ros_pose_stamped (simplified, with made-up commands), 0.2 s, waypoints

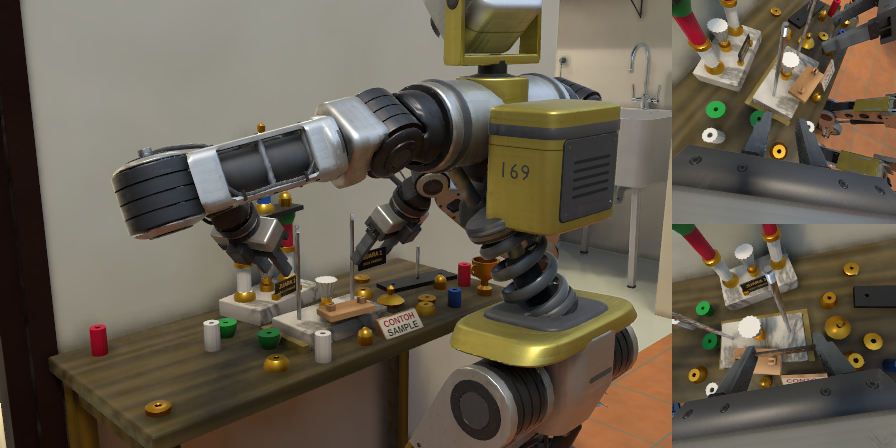R 335 -47 149, 62 6 -78, 9 -100 0, 74. L 339 179 168, 20 -65 -73, -96 -29 0, 32. Base. Camera -617 893 532, 72 -65 -24, -67 -74 -1
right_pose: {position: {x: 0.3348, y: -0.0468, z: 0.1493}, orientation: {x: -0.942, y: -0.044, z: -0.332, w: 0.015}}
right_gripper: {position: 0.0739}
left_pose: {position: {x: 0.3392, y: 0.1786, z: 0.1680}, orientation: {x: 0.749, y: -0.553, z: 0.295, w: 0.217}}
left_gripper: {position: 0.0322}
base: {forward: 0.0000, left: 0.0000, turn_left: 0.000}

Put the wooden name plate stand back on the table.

right_pose: {position: {x: 0.3348, y: -0.0467, z: 0.1490}, orientation: {x: -0.942, y: -0.044, z: -0.332, w: 0.015}}
right_gripper: {position: 0.0660}
left_pose: {position: {x: 0.3353, y: 0.1373, z: 0.1463}, orientation: {x: 0.694, y: -0.597, z: 0.304, w: 0.264}}
